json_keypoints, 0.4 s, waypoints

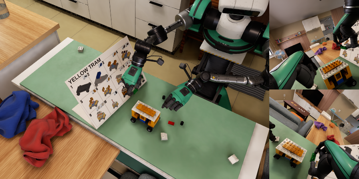R 739 -251 178, 1 6 -100, 100 -4 1, 16, tips 17 25 107, 17 67 108, 6 45 62, -10 43 55, -22 42 50. L 731 -92 166, 46 -38 -80, -84 9 -53, 0, tips 21 -44 80, 17 -48 124, 6 -44 74, -10 -40 66, -22 -39 59. Base. Camera 1292 96 1017, -53 -33 -78, -53 85 0
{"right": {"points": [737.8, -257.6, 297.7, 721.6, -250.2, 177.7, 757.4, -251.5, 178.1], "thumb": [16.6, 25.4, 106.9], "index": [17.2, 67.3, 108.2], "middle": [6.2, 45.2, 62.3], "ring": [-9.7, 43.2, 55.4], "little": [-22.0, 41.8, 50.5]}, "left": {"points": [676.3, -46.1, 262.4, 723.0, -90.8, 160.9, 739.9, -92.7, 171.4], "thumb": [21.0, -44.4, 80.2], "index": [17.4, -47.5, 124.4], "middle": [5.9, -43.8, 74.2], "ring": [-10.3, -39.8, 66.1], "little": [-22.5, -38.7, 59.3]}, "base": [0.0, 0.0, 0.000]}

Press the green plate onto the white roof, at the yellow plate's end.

{"right": {"points": [762.3, -247.6, 245.9, 748.9, -239.4, 126.5, 769.3, -240.2, 125.9], "thumb": [16.4, 34.4, 102.9], "index": [19.1, 56.3, 103.2], "middle": [6.2, 44.4, 62.8], "ring": [-9.8, 43.4, 55.3], "little": [-21.7, 41.8, 50.4]}, "left": {"points": [703.8, -76.4, 233.5, 759.1, -127.6, 139.6, 775.1, -128.6, 151.7], "thumb": [21.8, -44.6, 80.6], "index": [17.3, -47.4, 124.8], "middle": [5.8, -43.7, 74.1], "ring": [-10.3, -39.8, 66.0], "little": [-22.4, -38.7, 59.2]}, "base": [0.2, 0.0, 0.000]}
